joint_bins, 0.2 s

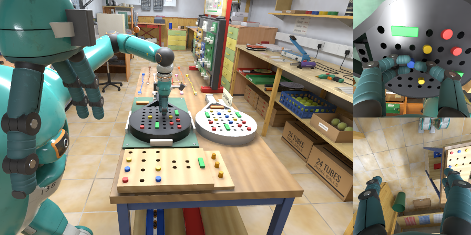R joints 21 139 41 98 -37 105 133, 353 -262 309, 0 0 -100, 0 100 0, 126, tips 0 -75 146, 12 74 147, -12 74 147. L joints 113 105 -82 121 -76 85 -41, 413 364 48, 0 1 -100, 13 -99 -1, 6, tips 0 12 129, 12 -11 131, -12 -10 131. Torso joints 384. Base. Camera 485 -477 445, -2 90 -44, 100 4 4

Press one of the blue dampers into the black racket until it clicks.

128 128 128 128 128 128 128 255 128 128 128 128 128 128 128 128 128 126 128 127 129 126 126 129 0 128 128 128 128 128 128 128 128 128 128 128 128 128
